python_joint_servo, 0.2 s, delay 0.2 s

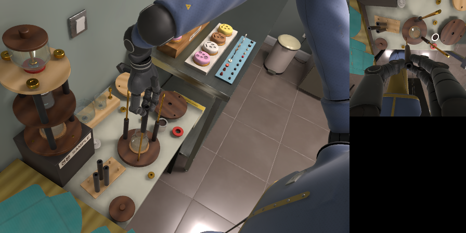R joints 133 8 -118 103 -66 44 -100, 649 64 1133, -14 -9 -99, 18 -98 6, 8, tips 0 -17 177, 15 14 178, -15 14 178. Torso joints 649. Camera 298 517 1816, 29 -56 -77, -75 -64 18
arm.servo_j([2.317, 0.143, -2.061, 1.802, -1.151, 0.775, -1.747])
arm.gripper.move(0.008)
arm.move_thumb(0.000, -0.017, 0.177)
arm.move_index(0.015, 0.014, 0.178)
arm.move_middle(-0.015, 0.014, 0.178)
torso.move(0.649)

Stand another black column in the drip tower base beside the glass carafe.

arm.servo_j([2.190, 0.060, -2.155, 1.669, -1.182, 0.926, -1.875])
arm.gripper.move(0.000)
arm.move_thumb(0.000, -0.008, 0.174)
arm.move_index(0.015, 0.008, 0.176)
arm.move_middle(-0.015, 0.007, 0.176)
